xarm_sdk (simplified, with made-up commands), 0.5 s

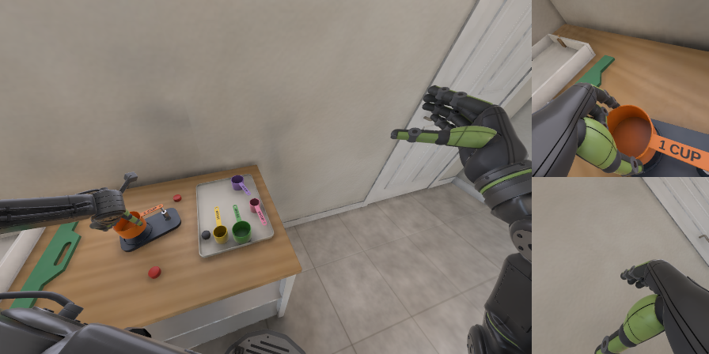R 455 -162 513, 58 81 -2, 77 -54 35, 96, tips 15 -12 123, 21 106 124, 4 106 125, -13 107 122, -28 104 102. L 339 582 101, 24 3 -97, 6 -100 -1, 56, tips 15 2 125, 15 -93 126, 6 -45 63, -10 -43 56, -22 -42 51. Base. Camera 103 21 637, 72 17 -67, 23 -97 0
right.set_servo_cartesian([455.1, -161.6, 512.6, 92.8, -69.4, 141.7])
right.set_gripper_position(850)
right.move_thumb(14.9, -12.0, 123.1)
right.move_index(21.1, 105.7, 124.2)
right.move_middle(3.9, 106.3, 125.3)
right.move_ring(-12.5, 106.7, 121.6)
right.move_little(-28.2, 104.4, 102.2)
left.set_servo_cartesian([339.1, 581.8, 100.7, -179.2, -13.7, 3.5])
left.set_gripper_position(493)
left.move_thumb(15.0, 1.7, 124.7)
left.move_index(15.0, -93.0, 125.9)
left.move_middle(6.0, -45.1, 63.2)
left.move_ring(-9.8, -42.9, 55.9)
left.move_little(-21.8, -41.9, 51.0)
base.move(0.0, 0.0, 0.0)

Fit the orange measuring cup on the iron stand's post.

right.set_servo_cartesian([455.2, -161.5, 512.6, 92.7, -69.3, 141.9])
left.set_servo_cartesian([339.4, 582.2, 96.5, -179.3, -13.7, 3.5])
left.set_gripper_position(359)
left.move_thumb(15.4, -12.6, 126.0)
left.move_index(15.3, -79.7, 126.9)
left.move_middle(6.0, -45.1, 63.1)
left.move_ring(-9.9, -43.2, 55.7)
left.move_little(-21.4, -41.9, 51.0)
base.move(0.1, -0.1, 0.0)
